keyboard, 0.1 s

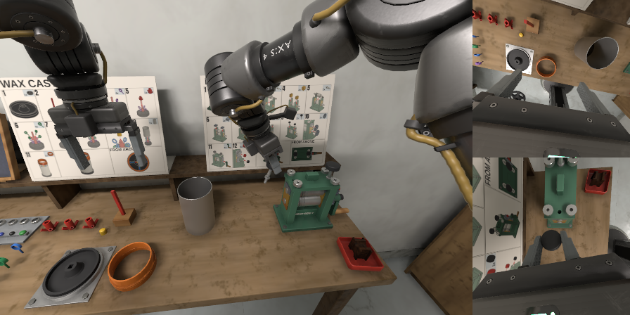R 105 279 419, 42 90 15, 32 1 -95, 36. L -268 205 322, 0 100 0, 100 0 10, 110. Base. Camera 498, 0 52 85, 100 0 0

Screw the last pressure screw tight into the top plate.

R> d15 r10 s1 i2 q4 l4 x10
